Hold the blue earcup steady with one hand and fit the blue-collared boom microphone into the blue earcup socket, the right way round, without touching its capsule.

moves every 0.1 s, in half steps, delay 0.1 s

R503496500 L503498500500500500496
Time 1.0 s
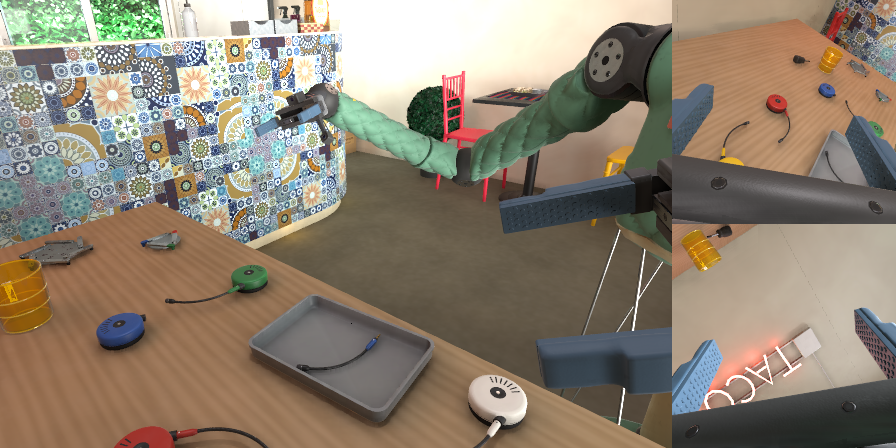C525 R462546486459509409585469458110e592598569 L519529300406527521518488598110e669552219

R493498488501504492500 L497494513503498497500
R479500468499508477500 L490490532506494492494
R464504450499514464500 L479488551510492487500
R455510439499518454500 L471486563511490485500
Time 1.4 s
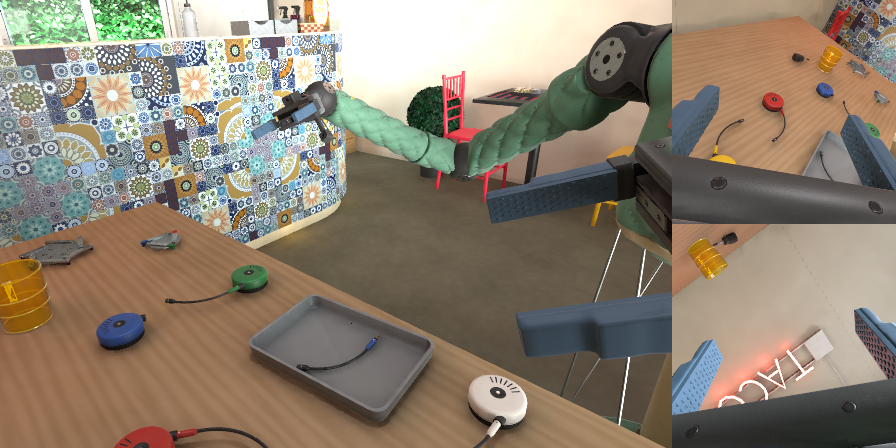C525 R459546481457513411580460455110e590594571 L517528304406530519515484598101e662557221

R451514431501520448497e429422514 L467484574510492481495e339566544
R450516430501520448500 L465486578509492480500
R449518428501520445496 L462486583507494476496
R449520428501522445500 L460490584505496475500
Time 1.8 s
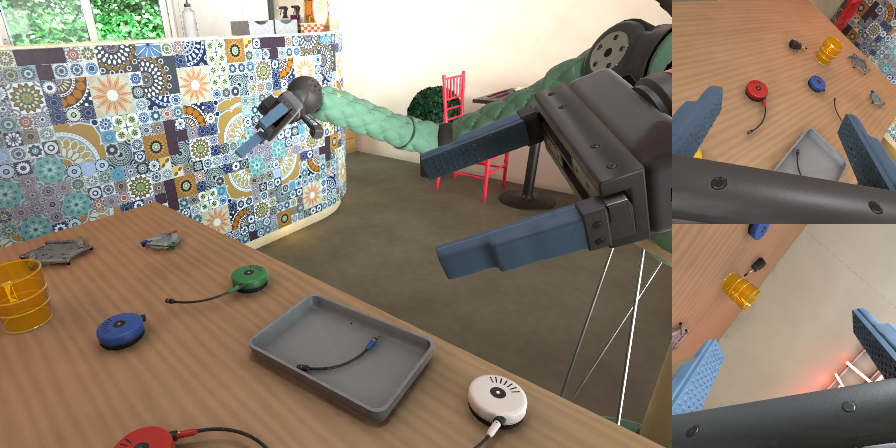C525 R448550467453530417554435446106e577580574 L510526320410541516506475597092e633569229

R450522430500522446500 L461496579504498473496e353502564
R452524428501522445500 L461502579501498470500
R453528427501520445500 L460510577499500470495
R453528427501520445500 L460520577496502467500
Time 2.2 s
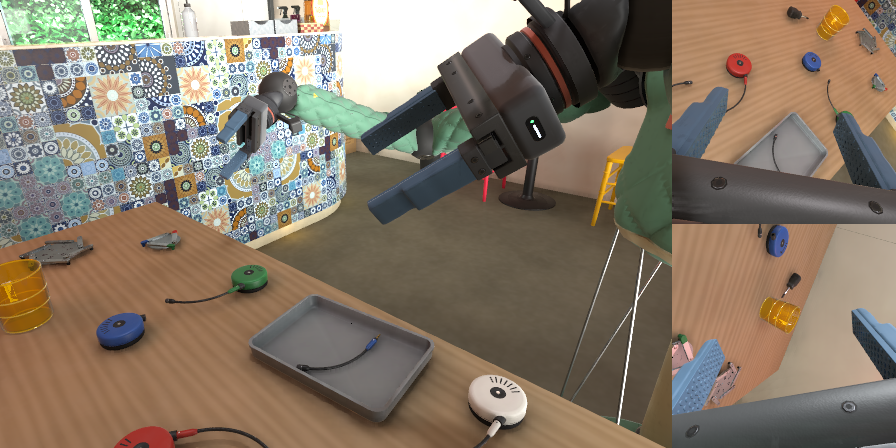C525 R437556453456548424516421441106e559574565 L500526337420558515499474596083e601569241

R455530426501520445497 L462532573494502464496e390490575
R457530429501520448500 L468544565492502462500e408492571
R457532426501522445500 L473560561491502461495e423490563
R459532428501522445500 L479570551491502461500e447462530
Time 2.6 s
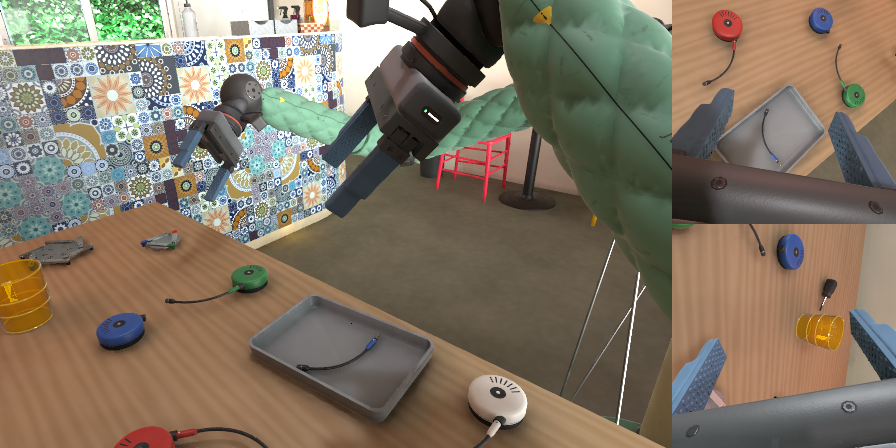C525 R426563438468562429476422442103e542573549 L492534352438577513494479598074e579566256

R460532426501522445500 L488580539490502462496e463450512
R462536428500520446500 L495586525491500464500e476448499
R463536427500520446500 L500590518492500465495e482456500
R464538428501520448497 L503588510495498468500e487468500
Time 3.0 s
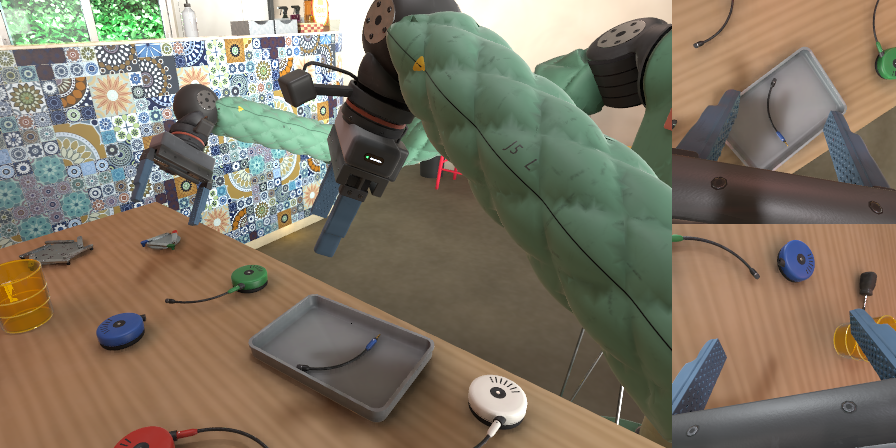C525 R417571424485572432439439449103e527572529 L489552360461592507490489599065e571556259

R467538426502520446500 L508592509495498468500
R470542426502520446500 L511594507496498470500e489508515
R474540428501520448500 L511588507496498473500e487500513
R480542426499520449500 L509580505497496474500e487506516
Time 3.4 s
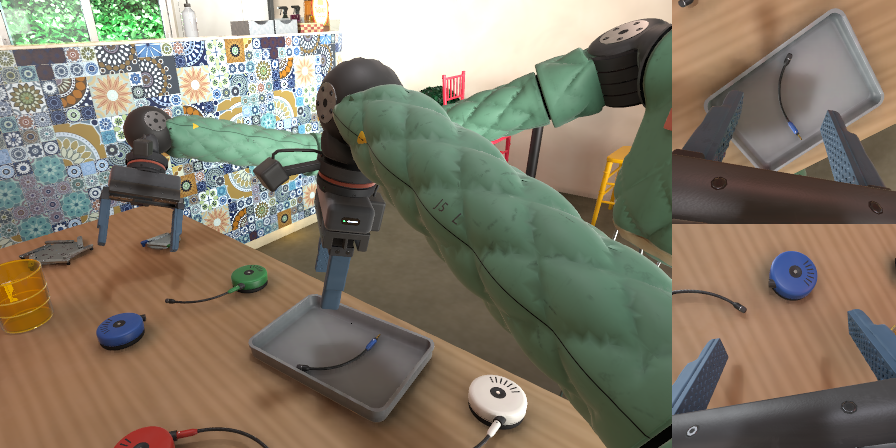C525 R410580408505574433414469459100e517568508 L490572362482598502487496599065e568553261

R486538436500518456500 L508568506498496476500
R492530447501516463500 L505554509499496480500e485516523
R498516463500510474497 L504536507499498486500e486502517
R502506483501506489497 L504514505e490498510
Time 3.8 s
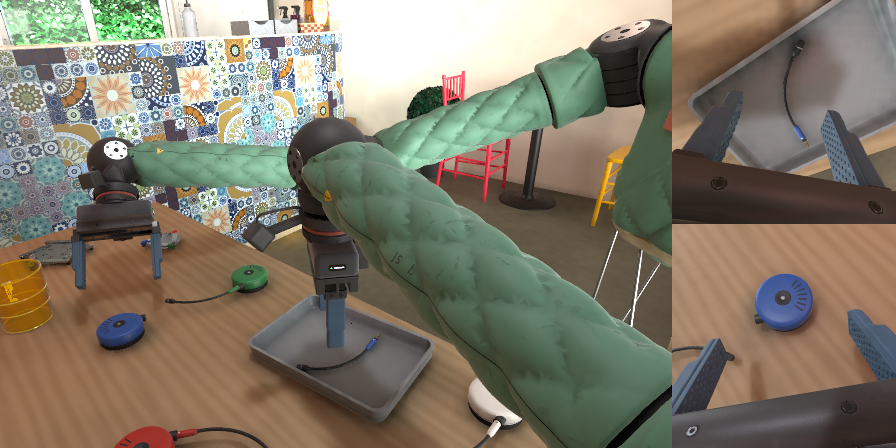C525 R407589395520569431404499471100e511565486 L491587363499600500484500599065e565554264

R503500497502502499497
R504496502501500502497
R503498500500500500497
R500498500500500500497
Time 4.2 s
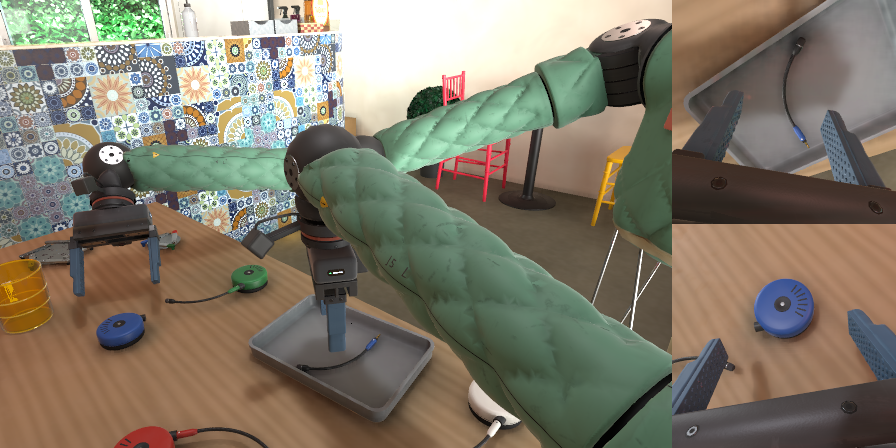C525 R407589395521570431404500471098e511565486 L491587364500600500484500599065e565553264

L502498499
L502498499
hold
hold
hold
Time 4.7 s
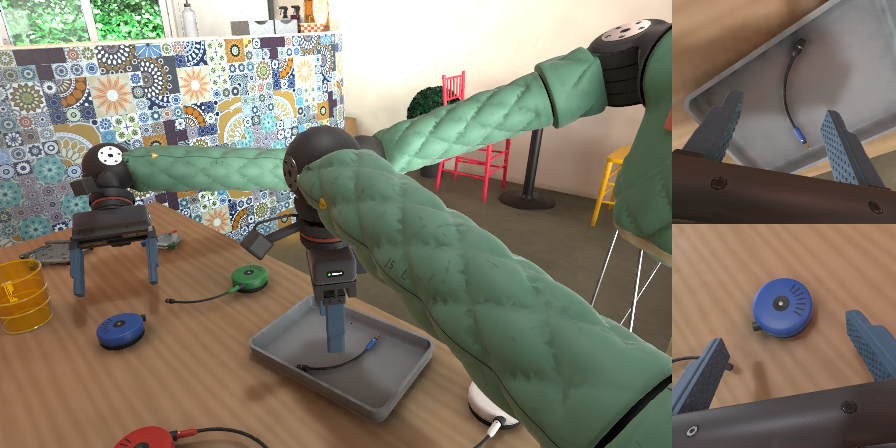C525 R406589395521570431404500471097e510565485 L491587364500600500484500599065e565553264

R504496499
R504492499 L503494500
hold
hold
hold
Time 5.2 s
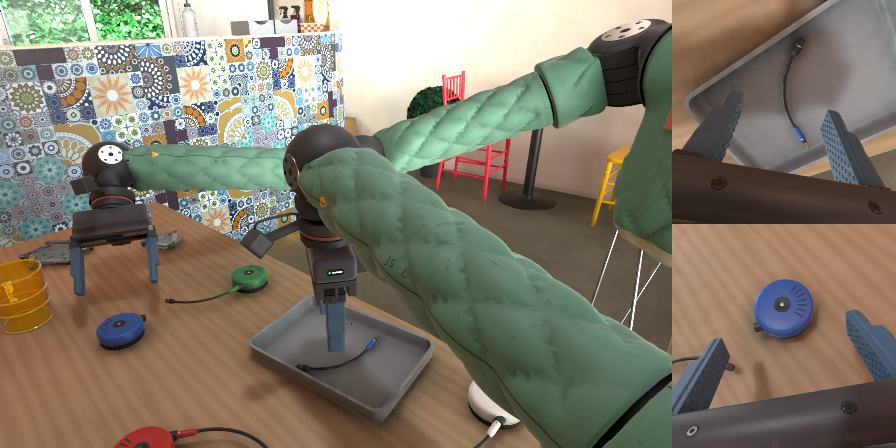C525 R407589395521570431404500471097e510565486 L491587364500600500484500599065e565553264

R509506485 L496514498500500500483
R513518469 L490532498500500500467
R517528458 L490546498
R517532455500500500495 L493550498500500500480
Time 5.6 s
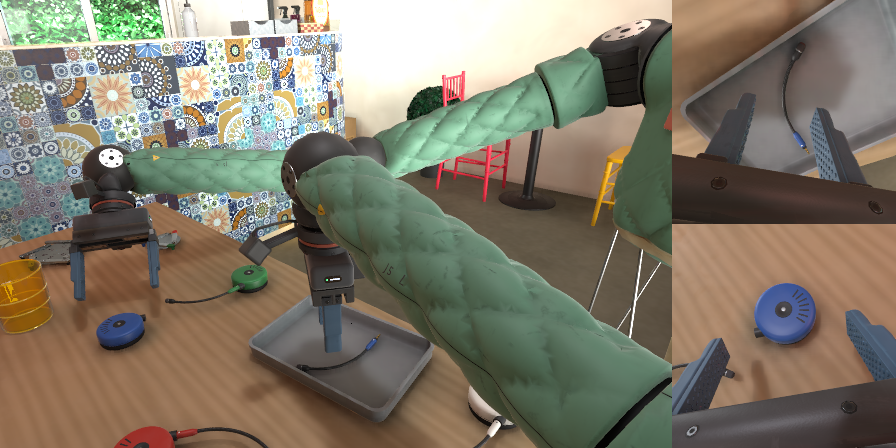C525 R408591392521570431404500471097e511566484 L490590363500600500484500599036e565555264

R517532460 L497548497
R513526469498500501485 L502540499
R511518478 L503528500501500502500
R507512484 L501518502
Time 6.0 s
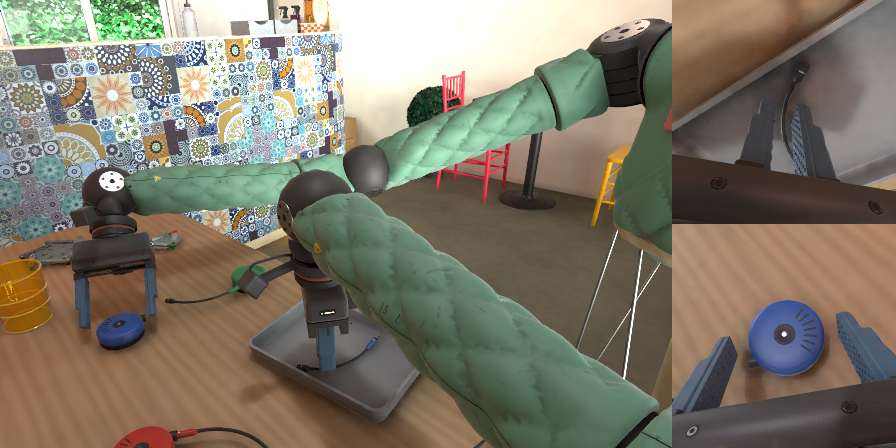C525 R410598384521569431404500471082e512570480 L489600363500600500484500599016e567559265

R505504491 L500508500
hold
hold
hold
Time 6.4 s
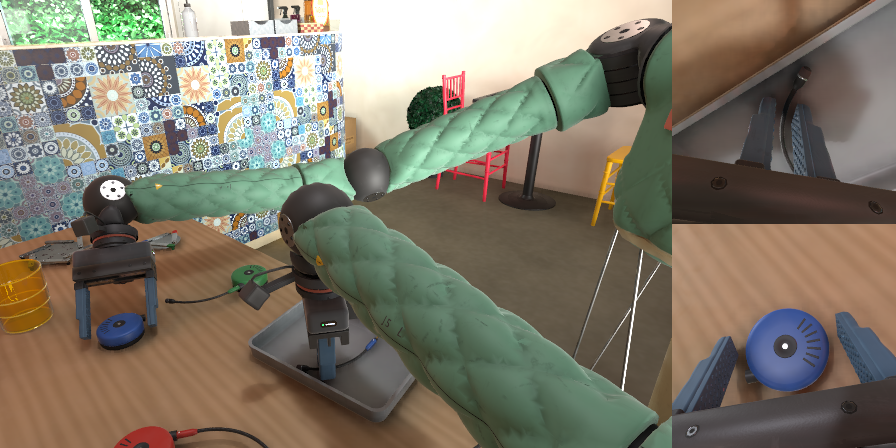C525 R411600381521569431404500471082e512571479 L489603363500600500484500599016e567561265

R501498502500502500460 L503498500500500500484
R503496500500502500460
R503496500500500500460
R503496500500498500460
R503496500500500500490
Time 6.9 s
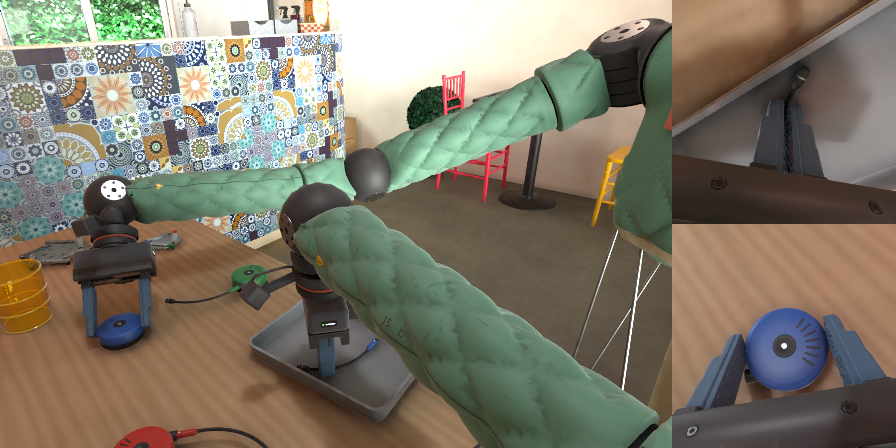C525 R411600381520569431404500472064e512571479 L489603363500600500484500599004e567561265

R503496500500500500490
R503490500500500500490e497496471 L500486500502494499500
R503480500 L497464503504486499500
R503472500501504504500 L493450504509472498500
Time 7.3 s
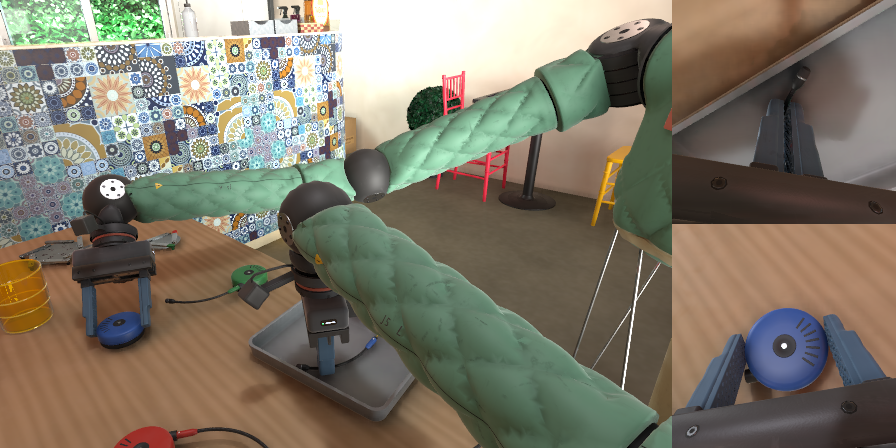C525 R411599381521569431404500471064e512571479 L489602363501600501482499598004e567561265

R500466500502508509500 L489454506510458497500
R500464500505512512500 L484464508513448494500
R502462499505514512500 L478472508515444496500
R500462500504516515500 L472476507515446496500
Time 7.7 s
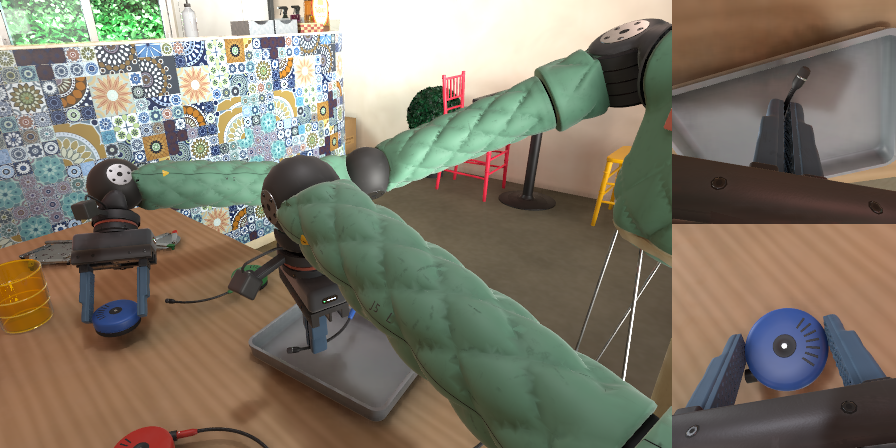C525 R411593381512572432403495478064e512571483 L485593365502600510452492588004e566561266

R502460499504516515500 L469480507515446496500
R503458497504516515500 L469484510515446496500e494516515
R504458499504516515500 L468488508516444497500e496518514
R507460496504516515500 L465488508516444497500e496520517
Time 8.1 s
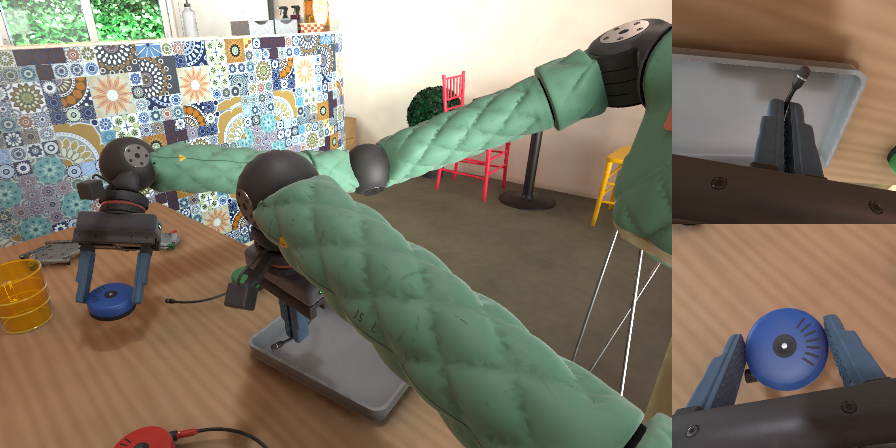C525 R411585381496575434402485489064e513571489 L479590366499598520422487561004e566564268

R509462495504516515500 L464492509515446496500
R512462493506516513500 L464494509515446496500
R515464493506516513500 L464498509515444496500
R518468493504514515500 L464496506516444497500
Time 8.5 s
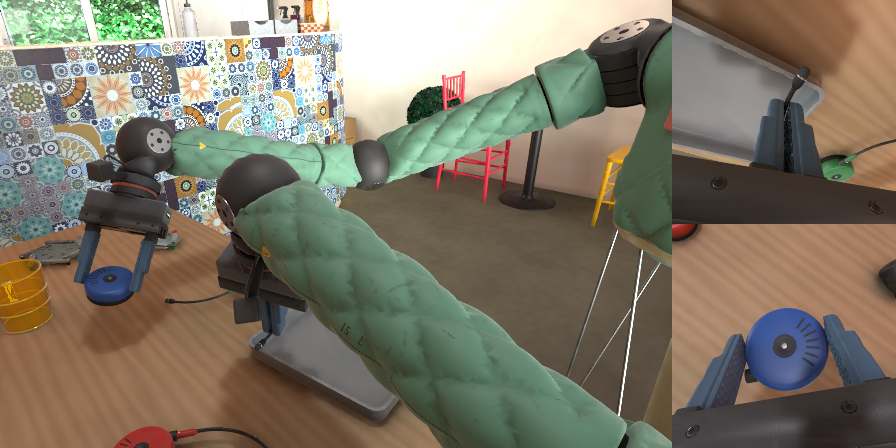C525 R412578380481576438403476499063e514570495 L471589368493595529404485525004e566567270

R522472492504514515500 L464496506516444497500
R525478490506514513500 L464496506515444496500
R524482488505514512500 L462494508515446496500
R522488489503512510500 L463494505515448496500
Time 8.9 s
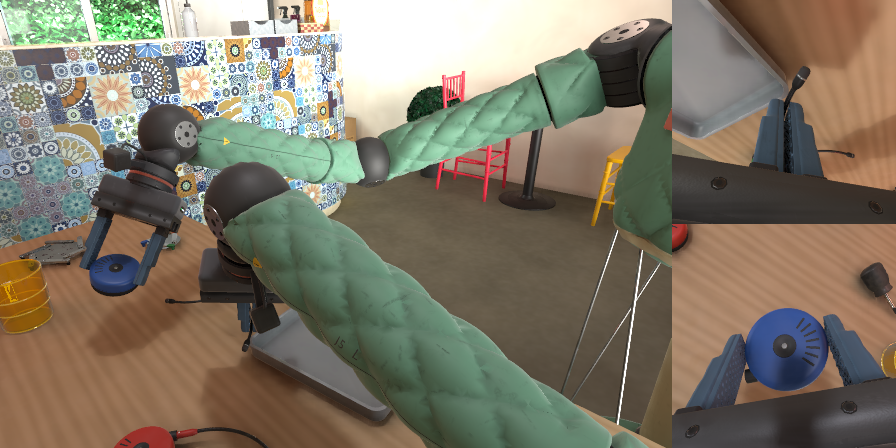C525 R416574378467576443406466508063e515570499 L463589370483592534402488483004e566572273

R521492493503510510500 L464496504515448496500
R518494493502510509500 L465494505513456497500
R518494493502508506500 L464488506507472499500
R513496494501504504500 L471490506503486500500
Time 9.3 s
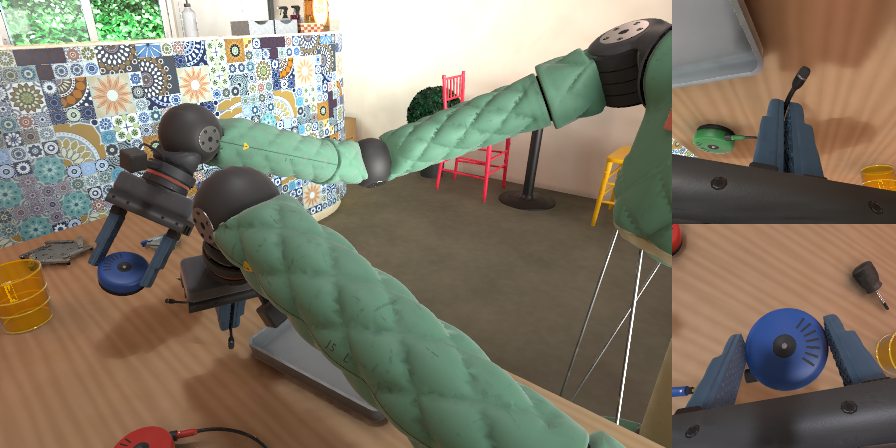C525 R420573377458574448410460515063e516571501 L455588371474590536413494451004e565575277

R506498498503502503500 L487494503
L498496501
R503494497500500500500
hold
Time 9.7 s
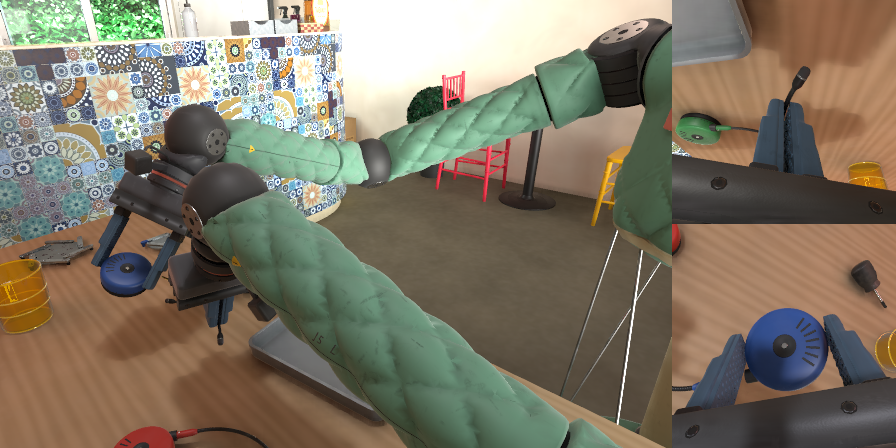C525 R421573376456574449411458516063e516571501 L452588371473589535415495448004e563575279

L503496500501498502500
R503498500 L500496500500496503500
L497494500
L494492502
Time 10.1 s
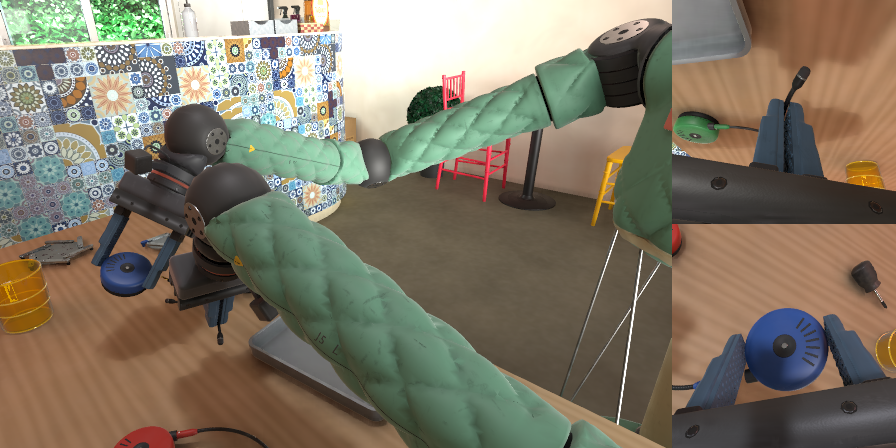C525 R421573376457574449410458516063e516571501 L451588371471589535416494446004e563575279

L493492501
L493492501
L493492501
L491492502
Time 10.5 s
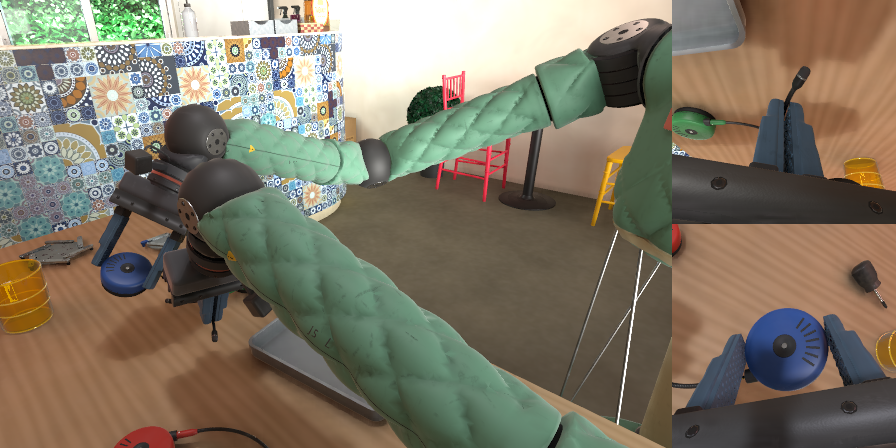C525 R421573376457574449410458516063e516571501 L450586372471589535416494446004e562574280

L490492500
L488490502
L488490502
L491490502
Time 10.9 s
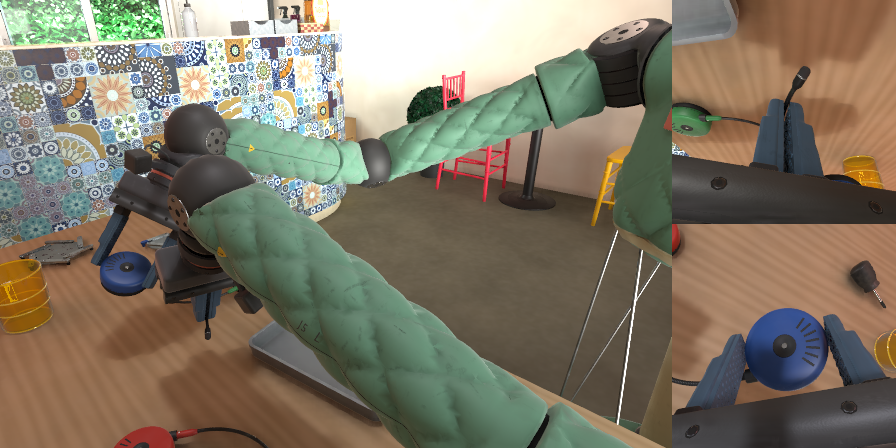C525 R420572377456574449411458516063e516571501 L447586372472589535416494447004e560573282

L488488502
L487486503
R509500495 L487486503
L491488502
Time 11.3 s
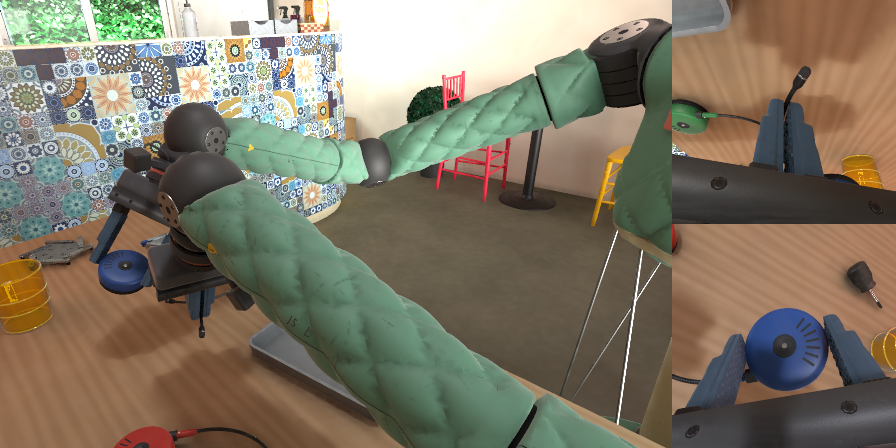C525 R420572377456574449411457516064e516571501 L445585372472590534416494447004e559572283

L498492501
L507494499
L512498498
L512498498e503504497
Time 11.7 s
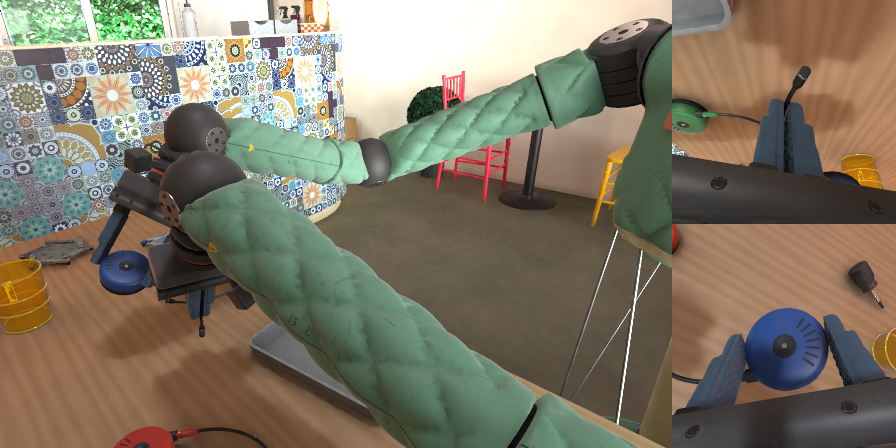C525 R420572377456574449411458516064e516571501 L446585372472590534416494446004e559572283

L510498500
hold
L504498499500500500500
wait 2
L502498499500500500513
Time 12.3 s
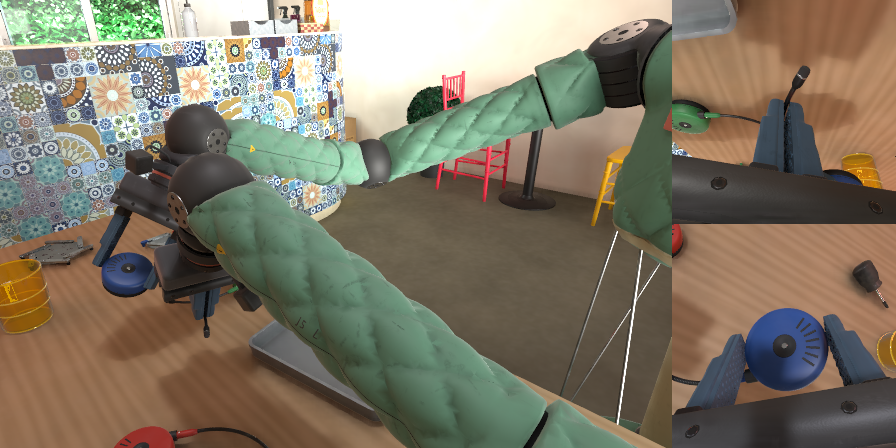C525 R421573376457574449410459516063e516571501 L447585372471589535416493446004e560573281

L500492497
L511468488
R500496500 L526440478500500500509
R488500505499496496500 L544422472
R475508508497490490500 L554414471500500500506
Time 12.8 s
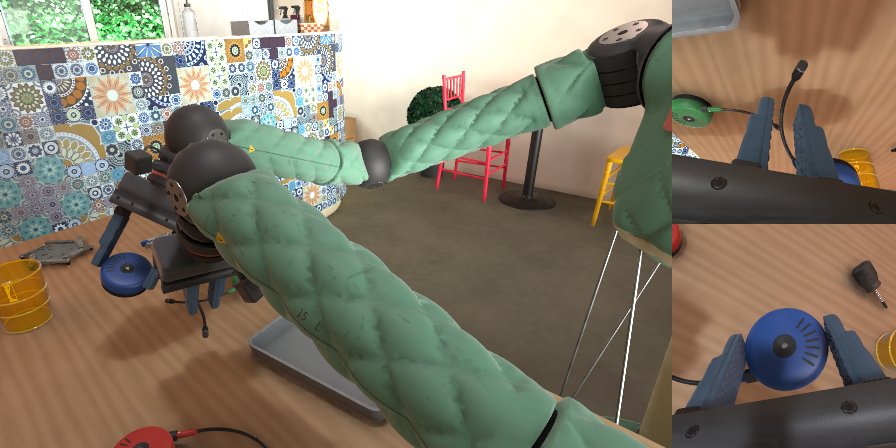C525 R421573376457574449410458516063e516571501 L449580370471589534416493446018e561571279

R468520511492482481500 L557420474
R466534512490474475500 L553434480500502500506
R470550511487470472500 L532462489
R478562508486466467500 L513484494
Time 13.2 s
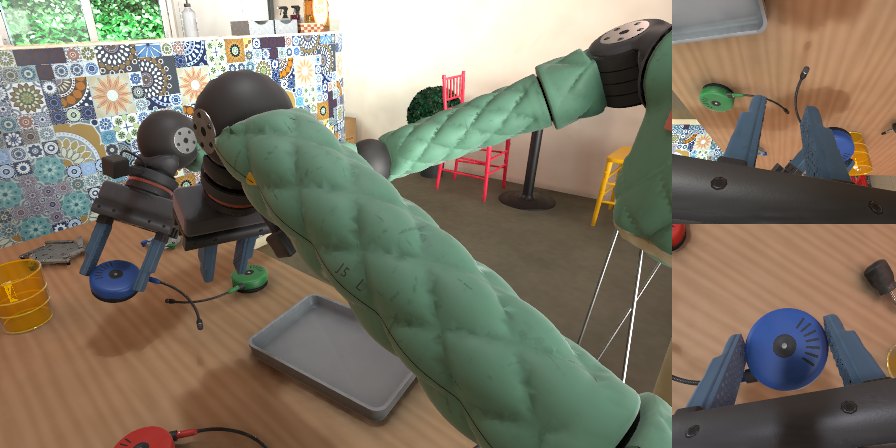C525 R414579379476576440404473504064e514571496 L461563364470589534416493446030e564565271

R488564505485468466500
R497558503489472470500 L503498500
R503550503491476476500
R506542501492482484500
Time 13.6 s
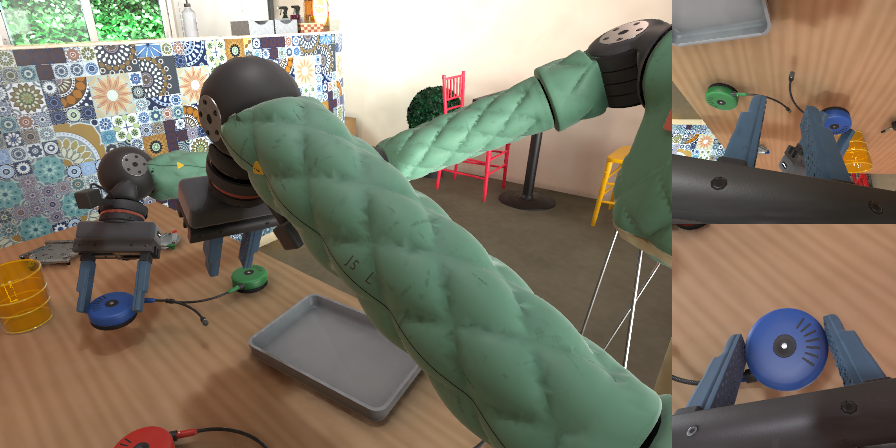C525 R411591380505572431401493486064e513572487 L461563364471589535416493446030e565565270

R506532501496492493500
R504526502500498497500
R501512502
R500502500500500500528
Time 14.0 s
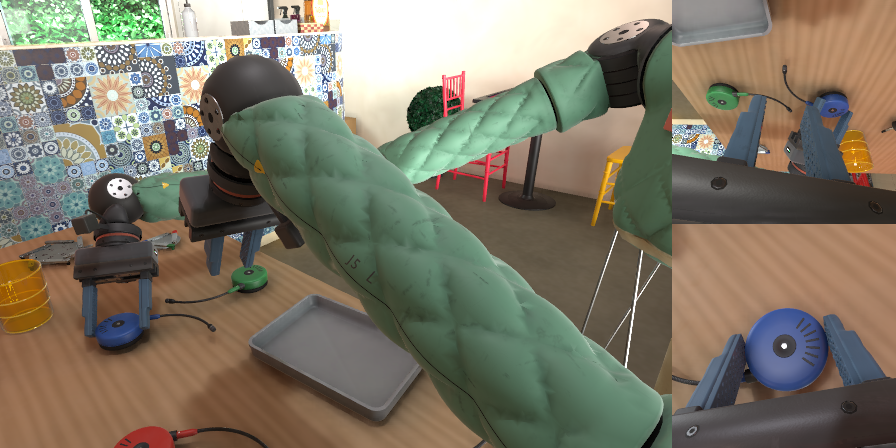C525 R411599380516569429403500478063e513573481 L461563364471589535416493446030e565565270

hold
hold
hold
R503496500
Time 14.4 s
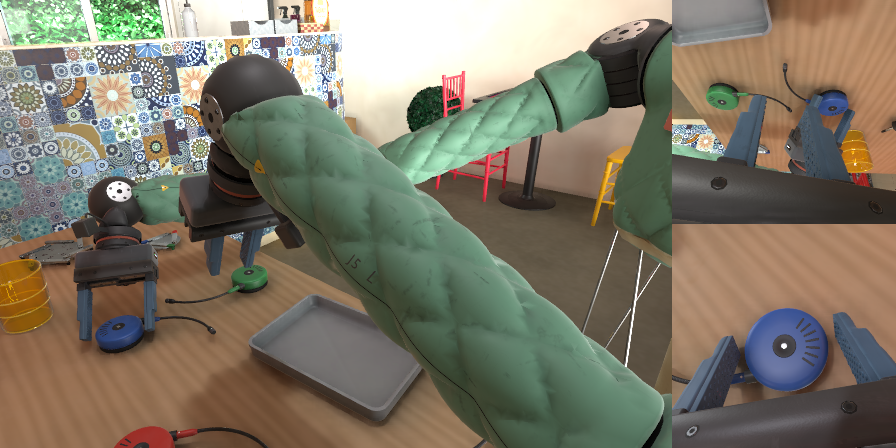C525 R411600380516569429403500478089e513573481 L461563364471589535416493446030e565565270

hold
R503494503
R500478513
R496460524
R494440534
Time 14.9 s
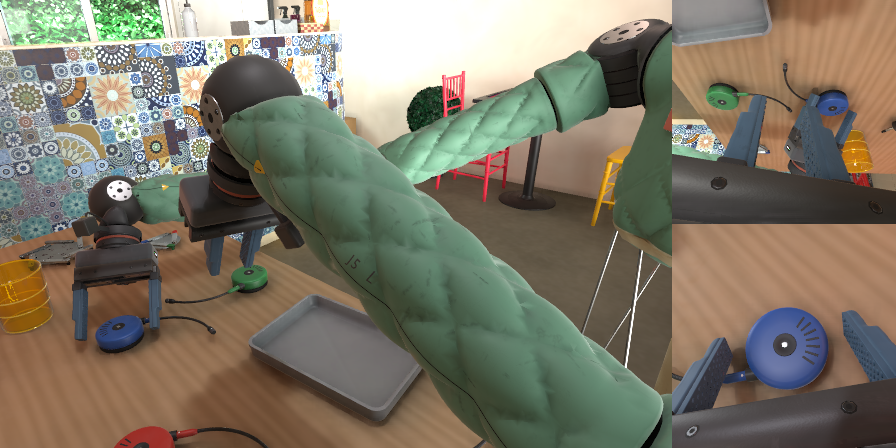C525 R411597381516569429403500478091e513572483 L461563364471589535416493446030e564565270

R493430539
R493424539
R494424534
R494424531
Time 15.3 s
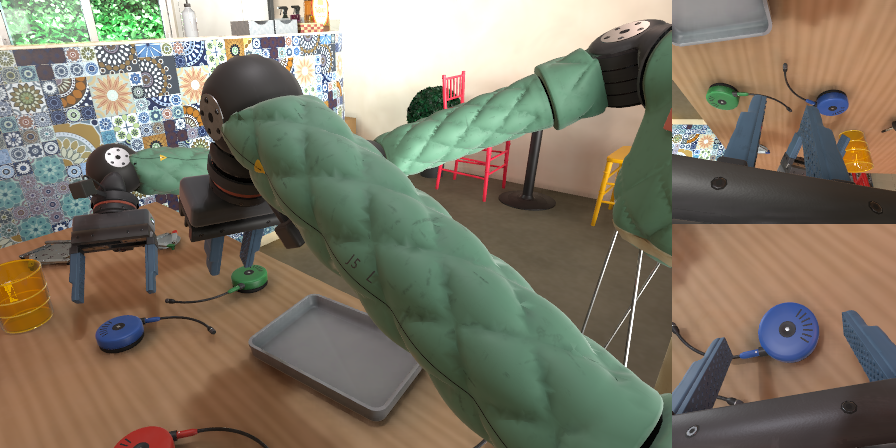C525 R409586388516569429403500478091e511567487 L461563364471589535416493446030e565565270

R498432525e486468486
R500458513
R501480504
R503496500
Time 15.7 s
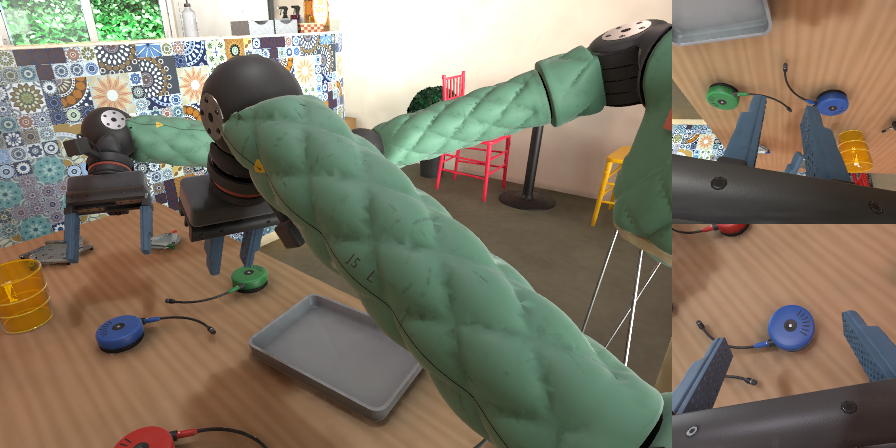C525 R408573393516569429403500478091e510562489 L461562364471589535416493446030e565565270

hold
hold
hold
hold
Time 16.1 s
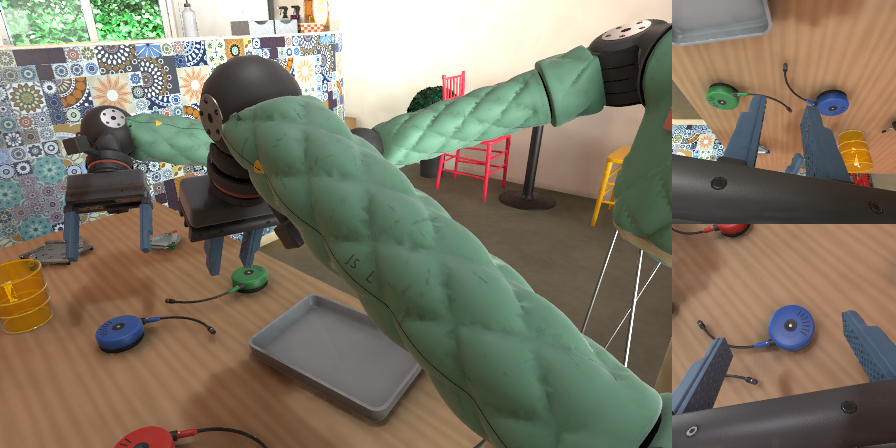C525 R408573393516569429403500478091e510562489 L461563364471589535416493446030e565565270

hold
hold
hold
hold
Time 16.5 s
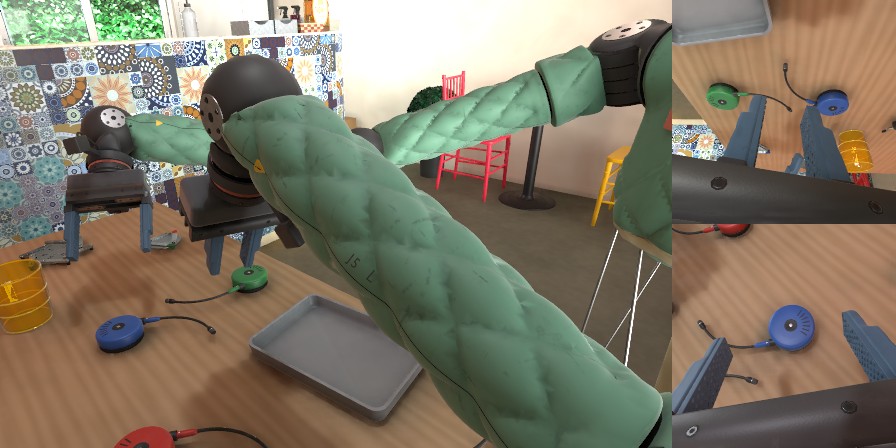C525 R408573393516569429403500478091e510562489 L461563364471589535416493446030e565565270

hold
hold
hold
hold
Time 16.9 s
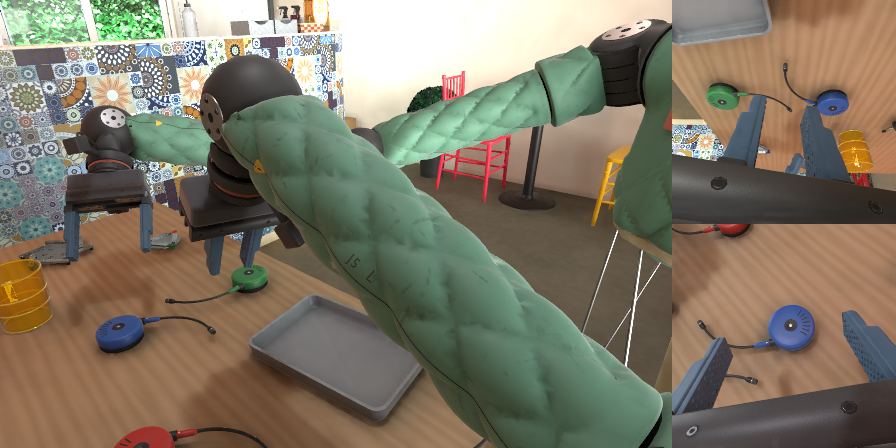C525 R408573393516569429403500478091e510562489 L461563364471589535416493446030e565565270

done
